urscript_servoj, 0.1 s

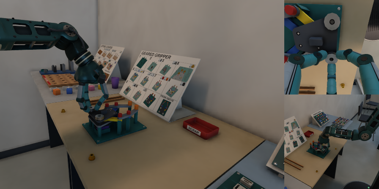R joints -7 12 79 -31 -65 -127, 502 -5 85, 0 -1 -100, -77 64 -1, 21, tips 0 -19 151, 16 9 151, -16 9 152. Torso joints 833. Base. Camera 203 -489 318, 73 61 -31, 66 -75 7
servoj([-0.1154, 0.2164, 1.3865, -0.5487, -1.1427, -2.2158])
rq_move(219)
set_thumb([0.000, -0.019, 0.151])
set_index([0.016, 0.009, 0.151])
set_middle([-0.016, 0.009, 0.152])
set_torso([0.833])
set_base([0.000, 0.000, 0.0000])

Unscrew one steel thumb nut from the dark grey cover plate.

servoj([-0.0362, 0.1522, 1.4762, -0.2350, -0.9532, -2.7719])
rq_move(244)
set_thumb([0.000, -0.006, 0.145])
set_index([-0.001, -0.001, 0.141])
set_middle([0.002, -0.001, 0.142])
